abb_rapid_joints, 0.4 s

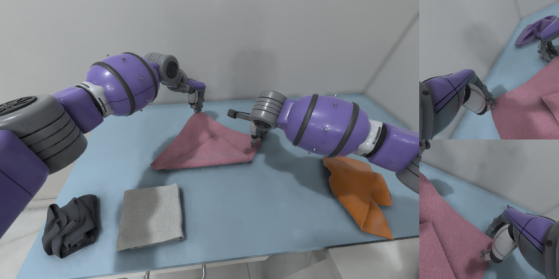R joints 93 43 -76 99 34 -84 84, 589 -205 837, 0 0 -100, 89 -46 0, 38, tips 15 20 124, 21 73 125, 4 73 125, -13 73 122. L joints 108 10 -81 46 81 -47 -6, 708 -18 889, 5 -5 -100, -76 65 -7, 0, tips 13 -40 124, 20 -50 126, 5 -48 124, -13 -47 121. Torso joints 390. Base. Head -6 46. Camera 179 -8 1271, 69 -7 -72, -10 -100 0
T_ROB_R: MoveAbsJ [92.8,43.3,-75.8,99.1,33.7,-83.5,83.9], vmax, fine, tool0;
T_ROB_R: g_MoveTo 37.6;
T_ROB_R: Set_thumb [14.8,20.4,123.6];
T_ROB_R: Set_index [20.9,72.9,125.3];
T_ROB_R: Set_middle [3.9,73.1,124.9];
T_ROB_R: Set_ring [-12.5,73.3,121.9];
T_ROB_L: MoveAbsJ [108.2,9.7,-81.0,46.5,81.3,-46.9,-5.9], vmax, fine, tool0;
T_ROB_L: g_MoveTo 0.0;
T_ROB_L: Set_thumb [13.2,-40.0,123.8];
T_ROB_L: Set_index [20.5,-49.9,125.5];
T_ROB_L: Set_middle [5.3,-48.1,124.3];
T_ROB_L: Set_ring [-12.7,-47.2,121.5];
Set_torso [390.3];
Set_base [0.0,0.0,0.0];
Set_head [-5.6,45.9];

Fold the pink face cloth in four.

T_ROB_R: MoveAbsJ [92.5,43.2,-75.9,98.8,33.3,-83.1,84.1], vmax, fine, tool0;
T_ROB_R: g_MoveTo 26.5;
T_ROB_R: Set_thumb [14.7,25.6,123.9];
T_ROB_R: Set_index [20.9,64.9,125.4];
T_ROB_R: Set_middle [4.0,66.8,124.9];
T_ROB_R: Set_ring [-12.5,63.5,121.9];
T_ROB_L: MoveAbsJ [108.2,9.6,-80.9,46.1,81.4,-46.9,-6.2], vmax, fine, tool0;
T_ROB_L: Set_thumb [18.8,-70.4,108.5];
T_ROB_L: Set_index [19.2,-30.3,116.2];
T_ROB_L: Set_middle [5.0,-40.0,119.6];
T_ROB_L: Set_ring [-12.6,-47.6,121.4];
Set_base [-0.2,0.0,0.0];
Set_head [-5.7,45.9];
